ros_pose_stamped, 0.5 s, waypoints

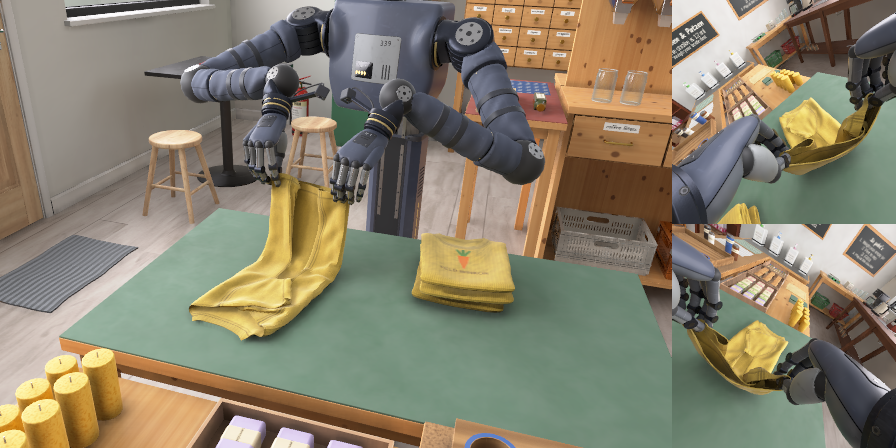R 519 -40 170, 10 17 -98, 99 9 11, 0, tips 17 49 121, 24 55 126, 3 50 123, -13 49 122, -27 50 109. L 521 116 171, 10 -17 -98, -99 10 -11, 0, tips 14 -47 121, 17 -59 126, 3 -54 124, -13 -51 122, -28 -53 109. Base. Camera 1436 560 583, -81 -40 -43, -46 89 3
right_pose: {position: {x: 0.5187, y: -0.0398, z: 0.1701}, orientation: {x: -0.670, y: -0.736, z: -0.094, w: 0.021}}
right_gripper: {position: 0.0000}
right_thumb: {thumb_x: 0.0167, thumb_y: 0.0485, thumb_z: 0.1211}
right_index: {index_x: 0.0245, index_y: 0.0548, index_z: 0.1257}
right_middle: {middle_x: 0.0033, middle_y: 0.0500, middle_z: 0.1232}
right_ring: {ring_x: -0.0125, ring_y: 0.0490, ring_z: 0.1219}
right_little: {little_x: -0.0273, little_y: 0.0501, little_z: 0.1094}
left_pose: {position: {x: 0.5207, y: 0.1165, z: 0.1710}, orientation: {x: 0.665, y: -0.741, z: 0.095, w: 0.021}}
left_gripper: {position: 0.0000}
left_thumb: {thumb_x: 0.0140, thumb_y: -0.0467, thumb_z: 0.1208}
left_index: {index_x: 0.0166, index_y: -0.0592, index_z: 0.1257}
left_middle: {middle_x: 0.0033, middle_y: -0.0544, middle_z: 0.1241}
left_ring: {ring_x: -0.0125, ring_y: -0.0509, ring_z: 0.1216}
left_little: {little_x: -0.0279, little_y: -0.0530, little_z: 0.1094}
base: {forward: 0.0000, left: 0.0000, turn_left: 0.000}

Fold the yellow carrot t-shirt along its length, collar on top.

right_pose: {position: {x: 0.5258, y: -0.0397, z: 0.1668}, orientation: {x: -0.670, y: -0.736, z: -0.091, w: 0.024}}
right_thumb: {thumb_x: 0.0195, thumb_y: 0.0733, thumb_z: 0.1064}
right_index: {index_x: 0.0191, index_y: 0.0349, index_z: 0.1165}
right_middle: {middle_x: 0.0042, middle_y: 0.0447, middle_z: 0.1202}
right_ring: {ring_x: -0.0125, ring_y: 0.0497, ring_z: 0.1219}
right_little: {little_x: -0.0272, little_y: 0.0501, little_z: 0.1094}
left_pose: {position: {x: 0.5280, y: 0.1164, z: 0.1673}, orientation: {x: 0.665, y: -0.741, z: 0.092, w: 0.024}}
left_thumb: {thumb_x: 0.0189, thumb_y: -0.0716, thumb_z: 0.1068}
left_index: {index_x: 0.0194, index_y: -0.0379, index_z: 0.1171}
left_middle: {middle_x: 0.0044, middle_y: -0.0464, middle_z: 0.1201}
left_ring: {ring_x: -0.0125, ring_y: -0.0511, ring_z: 0.1216}
left_little: {little_x: -0.0278, little_y: -0.0530, little_z: 0.1094}
base: {forward: 0.0719, left: 0.0000, turn_left: 0.004}
